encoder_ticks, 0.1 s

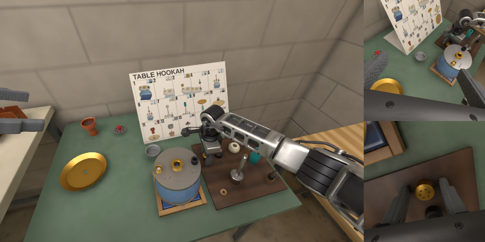R joints 53 16 -68 66 -127 85 -54, 500 -96 15, 0 0 -100, 99 17 0, 47. L joints 8 46 37 133 -86 97 -12, 361 290 366, 58 -58 -57, -71 -71 0, 110. Torso joints 409. Base. Head 0 43. Camera 123 0 557, 73 0 -68, 0 -100 0
2650,2230,1277,2803,608,3010,1429,47,2139,2570,2474,3556,1067,3151,1908,110,409,0,0,2048,2047,2538

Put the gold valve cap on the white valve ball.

2650,2230,1277,2803,608,3010,1429,7,2139,2570,2474,3556,1067,3151,1908,110,409,0,0,2048,2046,2538
